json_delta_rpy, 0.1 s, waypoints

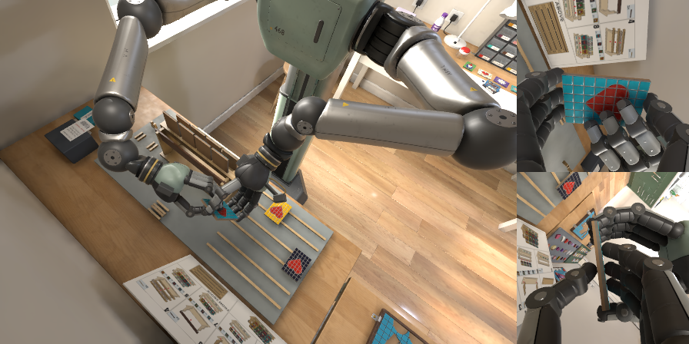R 615 119 1172, -30 86 -41, -77 4 64, 7, tips 0 -16 145, 23 8 147, 0 9 147, -23 9 147. L 610 144 1168, 79 -12 -60, 57 -24 79, 83, tips 0 52 145, 23 -48 146, 0 -48 146, -23 -48 147. Base. Camera 776 296 1742, -45 -23 -86, -60 79 11

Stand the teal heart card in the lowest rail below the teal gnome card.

{"right": {"position": {"x": -0.4, "y": -2.4, "z": -1.0}, "rotation": {"roll": -0.3, "pitch": -0.4, "yaw": -0.1}, "grip": 0.02, "thumb": {"thumb_x": 0.0, "thumb_y": 4.0, "thumb_z": -1.0}, "index": {"index_x": 0.0, "index_y": -2.0, "index_z": -1.0}, "middle": {"middle_x": 0.0, "middle_y": -1.0, "middle_z": 0.0}, "ring": {"ring_x": 0.0, "ring_y": -1.0, "ring_z": 0.0}}, "left": {"position": {"x": -0.8, "y": -2.3, "z": -0.1}, "rotation": {"roll": -0.3, "pitch": 0.5, "yaw": 0.0}, "thumb": {"thumb_x": 0.0, "thumb_y": 1.0, "thumb_z": 0.0}, "index": {"index_x": 0.0, "index_y": -1.0, "index_z": 0.0}, "middle": {"middle_x": 0.0, "middle_y": -1.0, "middle_z": 0.0}, "ring": {"ring_x": 0.0, "ring_y": -1.0, "ring_z": 0.0}}, "base": {"forward": 0.2, "left": -0.1, "turn_left": 0.0}}
